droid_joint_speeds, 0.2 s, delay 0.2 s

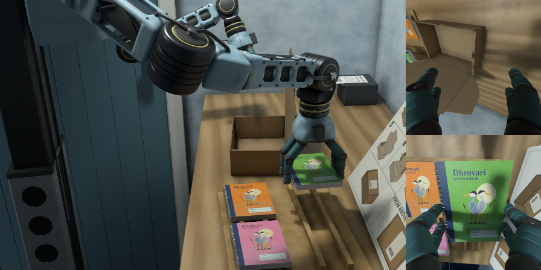R joints 50 44 -67 75 64 -77 32, 515 -288 105, 0 0 -100, 100 -6 0, 96, tips 18 -57 131, 19 55 132, -19 55 131, -19 -57 132. L joints 11 11 0 101 39 -95 -89, 493 178 176, 22 -47 -86, 18 88 -44, 112, tips 19 66 132, 19 -66 131, -19 -66 131, -19 66 131. Torso joints 870. Base. Camera 189 -1175 610, 10 91 -40, 99 -13 -5

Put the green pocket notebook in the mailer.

[-0.25, 0.24, -0.01, 0.71, -0.14, -0.03, 0.70, 0.27, 0.000, 0.000, 0.000, 0.000, 0.000, 0.000, 0.000, 0.000, 0.000, 0.000, 0.000, 0.000, -0.01, 0.00, 0.00, 0.01, 0.00, 0.00, 0.00, 0.00, 0.000, 0.000, 0.000, 0.000, 0.000, 0.000, 0.000, 0.000, 0.000, 0.000, 0.000, 0.000, 0.000, 0.000, 0.000, 0.00]
